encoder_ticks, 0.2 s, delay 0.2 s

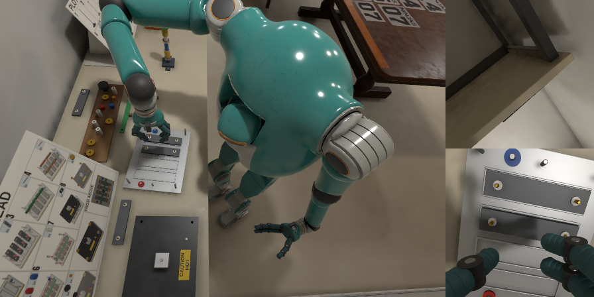R joints 75 63 -71 132 -102 84 107, 331 -164 871, 0 0 -100, -93 37 0, 35, tips 0 -26 145, 12 26 147, -12 25 146. L joints -11 5 36 24 -42 104 -108, 102 322 610, 97 -19 14, 7 81 58, 126, tips 0 75 145, 12 -74 147, -12 -74 147. Torso joints 470. Base. Camera 414 267 1544, -35 -36 -86, -84 53 12
2905,2765,1235,3546,883,3008,3263,35,0,-26,145,12,26,147,-12,25,146,1922,2101,2455,2320,1572,3230,824,126,0,75,145,12,-74,147,-12,-74,147,470,0,0,2048

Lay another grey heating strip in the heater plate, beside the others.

2902,2760,1245,3542,890,3020,3361,35,0,-26,145,12,26,147,-12,25,146,1922,2101,2455,2321,1573,3230,825,126,0,75,145,12,-74,147,-12,-74,147,470,0,0,2048
